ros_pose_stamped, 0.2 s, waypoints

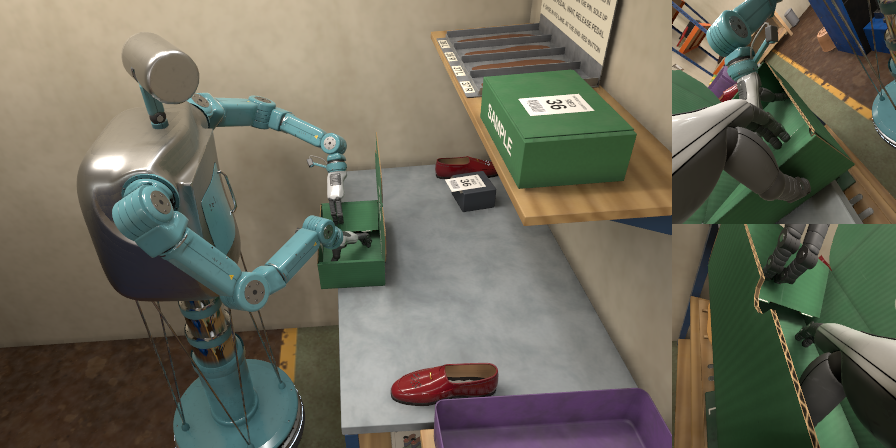R 446 83 847, 1 1 -100, 72 70 2, 96, tips 15 -37 106, 21 129 107, 4 131 108. L 424 229 915, 6 -7 -100, 0 100 -7, 54, tips 15 -11 124, 21 -80 125, 4 -80 125. Base. Camera 485 -1147 1901, -4 80 -60, 100 -1 -8
right_pose: {position: {x: 0.4456, y: 0.0831, z: 0.8470}, orientation: {x: 0.389, y: 0.921, z: 0.010, w: 0.004}}
right_gripper: {position: 0.0960}
right_thumb: {thumb_x: 0.0151, thumb_y: -0.0368, thumb_z: 0.1056}
right_index: {index_x: 0.0210, index_y: 0.1295, index_z: 0.1069}
right_middle: {middle_x: 0.0040, middle_y: 0.1305, middle_z: 0.1076}
left_pose: {position: {x: 0.4237, y: 0.2292, z: 0.9151}, orientation: {x: -0.002, y: 0.999, z: -0.033, w: 0.028}}
left_gripper: {position: 0.0539}
left_thumb: {thumb_x: 0.0152, thumb_y: -0.0114, thumb_z: 0.1243}
left_index: {index_x: 0.0212, index_y: -0.0802, index_z: 0.1254}
left_middle: {middle_x: 0.0043, middle_y: -0.0804, middle_z: 0.1251}
base: {forward: 0.0000, left: 0.0000, turn_left: 0.000}

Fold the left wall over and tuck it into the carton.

right_pose: {position: {x: 0.4442, y: 0.0811, z: 0.8377}, orientation: {x: 0.389, y: 0.921, z: 0.005, w: 0.001}}
right_thumb: {thumb_x: 0.0151, thumb_y: -0.0318, thumb_z: 0.1103}
right_index: {index_x: 0.0210, index_y: 0.1290, index_z: 0.1072}
right_middle: {middle_x: 0.0050, middle_y: 0.1232, middle_z: 0.1119}
left_pose: {position: {x: 0.4291, y: 0.2311, z: 0.9021}, orientation: {x: -0.003, y: 1.000, z: -0.013, w: 0.001}}
left_gripper: {position: 0.0450}
left_thumb: {thumb_x: 0.0152, thumb_y: -0.0194, thumb_z: 0.1243}
left_index: {index_x: 0.0212, index_y: -0.0772, index_z: 0.1254}
left_middle: {middle_x: 0.0043, middle_y: -0.0784, middle_z: 0.1251}
base: {forward: 0.0001, left: -0.0001, turn_left: 0.000}
